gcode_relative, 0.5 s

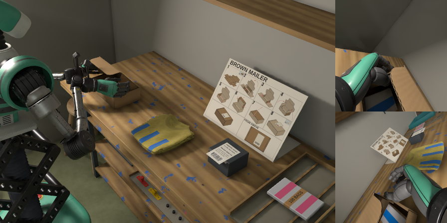R 507 -158 161, 94 19 -28, 18 -98 -5, 39, tips 14 17 125, 21 71 125, 4 71 125, -12 72 122, -27 72 110. L 574 99 125, 92 -33 -22, -32 -94 6, 0, tips 15 -35 124, 22 -47 124, 3 -49 124, -12 -49 121, -27 -48 108. Base. Camera -389 -1398 1060, 56 59 -58, 72 -69 0

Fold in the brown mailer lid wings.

T1 G91 G1 X11.3 Y-17.5 Z31.1 A-1.9 B11.5 C-6.0 S96.0
T1 M100 (thumb) 0.0 -27.0 -1.2
T1 M100 (index) 0.2 27.1 -1.0
T1 M100 (middle) -0.2 28.1 -0.5
T1 M100 (ring) 0.1 27.3 -0.3
T1 M100 (little) -0.4 25.1 -5.6
T2 G91 G1 X-0.1 Y0.3 Z-0.2
T2 M100 (thumb) -0.9 -1.5 -0.6
T2 M100 (index) -0.1 -1.2 0.9
T2 M100 (middle) -0.1 -0.6 0.1
